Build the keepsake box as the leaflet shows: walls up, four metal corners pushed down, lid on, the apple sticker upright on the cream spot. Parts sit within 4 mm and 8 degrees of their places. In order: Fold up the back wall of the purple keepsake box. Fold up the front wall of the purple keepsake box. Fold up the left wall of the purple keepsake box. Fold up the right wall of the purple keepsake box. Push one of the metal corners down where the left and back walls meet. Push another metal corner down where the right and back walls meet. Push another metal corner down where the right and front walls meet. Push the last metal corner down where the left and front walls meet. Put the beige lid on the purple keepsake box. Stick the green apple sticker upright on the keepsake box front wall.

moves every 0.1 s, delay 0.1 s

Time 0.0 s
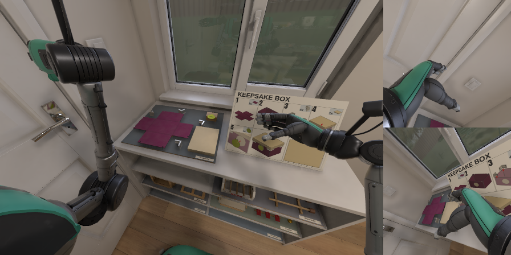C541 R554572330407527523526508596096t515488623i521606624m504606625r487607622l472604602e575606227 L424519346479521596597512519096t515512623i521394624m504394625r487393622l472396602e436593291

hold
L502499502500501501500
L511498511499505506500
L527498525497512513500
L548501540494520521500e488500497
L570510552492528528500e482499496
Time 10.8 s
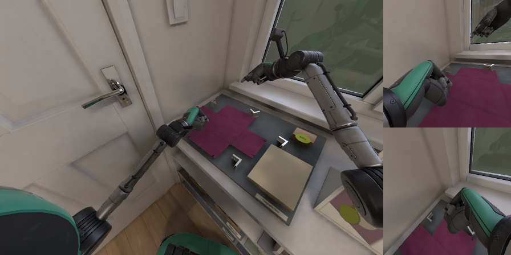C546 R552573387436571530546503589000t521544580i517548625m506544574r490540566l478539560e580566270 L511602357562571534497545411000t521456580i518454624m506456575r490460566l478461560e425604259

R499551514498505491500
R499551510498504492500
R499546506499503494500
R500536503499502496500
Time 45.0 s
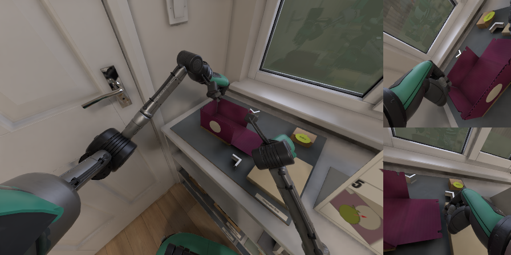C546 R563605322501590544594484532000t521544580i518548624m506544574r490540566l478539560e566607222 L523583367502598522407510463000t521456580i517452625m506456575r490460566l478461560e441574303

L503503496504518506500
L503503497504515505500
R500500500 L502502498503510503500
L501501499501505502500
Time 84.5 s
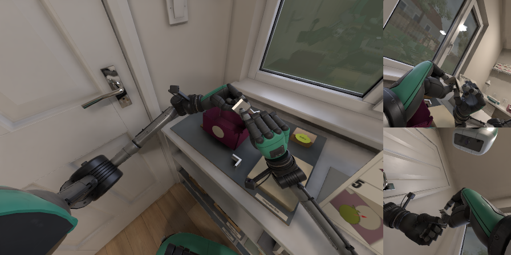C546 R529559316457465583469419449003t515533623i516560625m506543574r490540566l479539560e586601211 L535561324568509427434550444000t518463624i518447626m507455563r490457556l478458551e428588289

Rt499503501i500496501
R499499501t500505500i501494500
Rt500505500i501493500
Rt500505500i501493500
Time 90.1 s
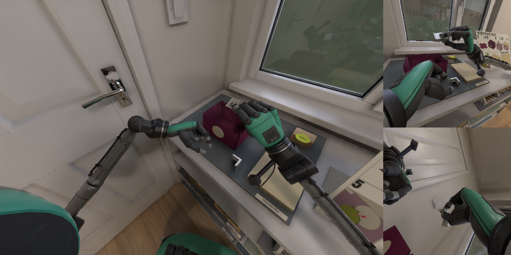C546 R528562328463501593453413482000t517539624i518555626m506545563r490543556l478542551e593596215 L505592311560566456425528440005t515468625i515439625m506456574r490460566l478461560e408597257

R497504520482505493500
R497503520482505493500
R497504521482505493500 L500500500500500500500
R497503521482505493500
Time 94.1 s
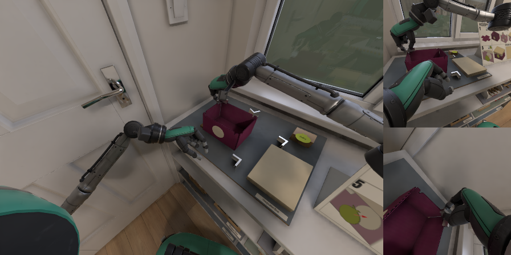C546 R524585371518594529428492569000t517538624i517554625m506545563r490543556l478542551e583549274 L503594309558571459425526439005t515468625i515439625m506456574r490460566l478461560e406596255

R500508499t500513496
R500509499
R500506500
R500502500
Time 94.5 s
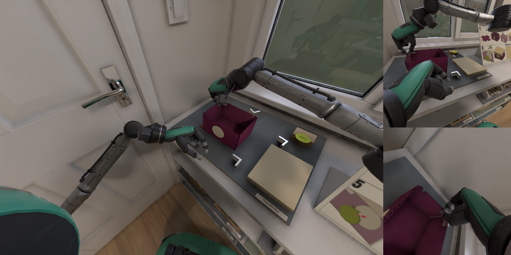C546 R524588371518594529428492569000t516538624i517554625m506545563r490543556l478542551e583550274 L503594309558571459425526439005t515468625i515439625m506456574r490460566l478461560e406596255

hold
hold
R500500501
R499499503
R498499506
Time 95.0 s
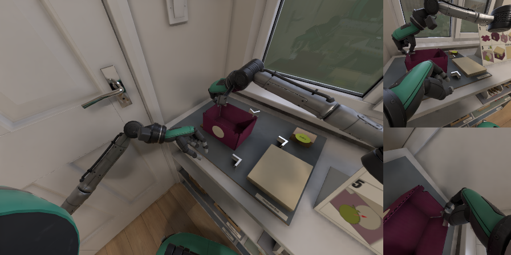C546 R524588372518594529428492569000t516538624i517554625m506545563r490543556l478542551e583550274 L503594309558571459425526439005t515468625i515439625m506456574r490460566l478461560e406596255

R497500509
R496500511
R496500511
R496499511
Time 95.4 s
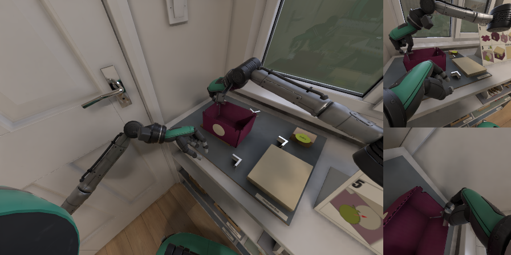C546 R523588375518594529428492569000t516538624i517554625m506545563r490543556l478542551e579550275 L503594309558571459425526439005t515468625i515439625m506456574r490460566l478461560e406596255

R497500511t503513495
R498501508499500501500
R499502503498500503500
R501503500497500503500
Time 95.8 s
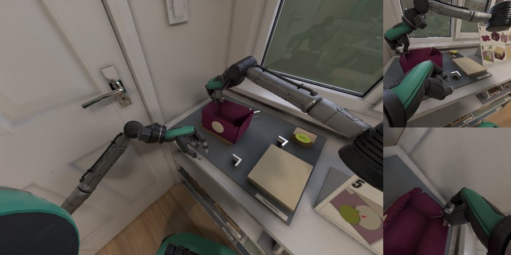C546 R521588379517594529428492569000t516538624i517554625m506545563r490543556l478542551e575549277 L503594309558571459425526439005t515468625i515439625m506456574r490460566l478461560e406596255

R501504500498500502500
hold
hold
hold
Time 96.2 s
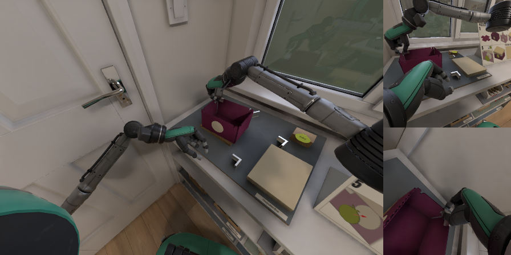C546 R522588379514595526428492569000t516539624i517554625m506545563r490543556l478542551e574549278 L503594309558571459425526439005t515468625i515439625m506456574r490460566l478461560e406596255

Rt501506498i500493497
Rt501500500i500499500
Rt500499500i500501500
Rt500499500i500502500
Rt500498500i500502500
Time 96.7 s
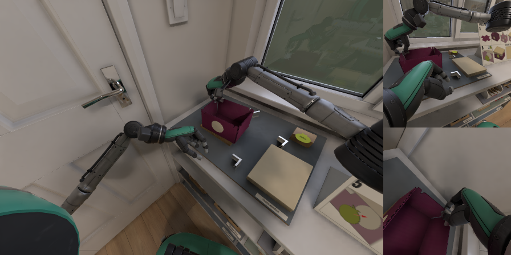C546 R522589379515595526428492569000t516537624i517556626m506545563r490543556l478542551e574549278 L503594309558571459425526439005t515468625i515439625m506456574r490460566l478461560e406596255

Rt500498500i500502500
Rt500491500i499509500m500499504r500499504l500498503
Rt500490500
Rt500494501m500499508r500497504l501498506
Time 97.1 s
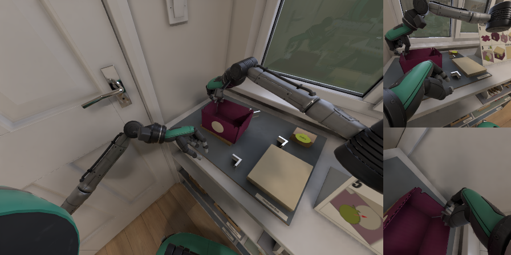C546 R522589379515595526428492569007t515531624i516562626m507544565r490542558l478541552e574550278 L503594309558571459425526439005t515468625i515439625m506456574r490460566l478461560e406596255

Ri499502500r500499505l501500504
R501490498t500501500m500501504r500499505l501500502
R504474495500501499500m500500502r500500504l500500502e509486499
R514467487501502498500m500500502e523484494
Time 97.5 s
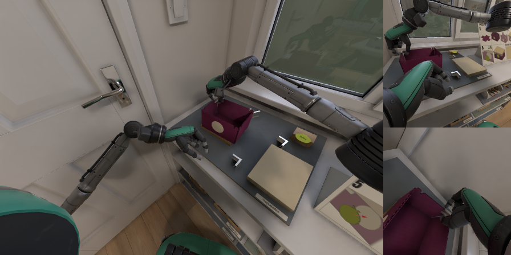C546 R522587378515595526428492569012t515528624i515566626m507544571r490540564l479540557e574549277 L503594309558571459425526439005t515468625i515439625m506456574r490460566l478461560e406596255

R528475475502503496500m500500502r500500502l500500502e539490485
R539489465502503495500m500500502r500500501e549499476
R543496461502504495500e549501470
R543500460501504495500l500499501e546502467
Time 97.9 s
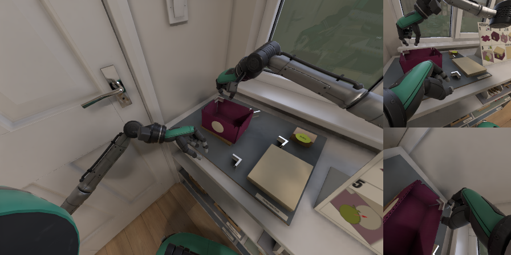C546 R533578368521594529431494572012t515528624i515566626m507543574r490540566l478540559e588545272 L503594309558570459425526439005t515468625i515439625m506456574r490460566l478461560e406595255

R543500461502504495500e542500465
R543502461501503494500
R543500461502503495500l501500500
R543501461502504495500
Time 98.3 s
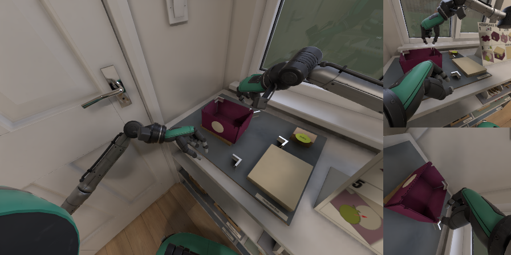C546 R551578353529591531434496575012t515528624i515566626m507543574r490540566l478539560e605546258 L503594309558570459425526439005t515468625i515439625m506456574r490460566l478461560e406596255

R543502461502504495500
R542506461501504494500
R542513462501504494500
R538523466502504494500
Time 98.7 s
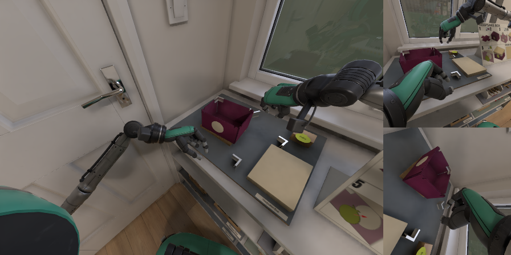C546 R568579338537587532438497578012t515528624i515566626m507543574r490540566l479539559e617546241 L503594309558571459425526439005t515468625i515439625m506456574r490460566l478461560e406596255

R532535472502504494500e512502461
R523542478502504495500
R516542485501503496500
R509531491501502497500
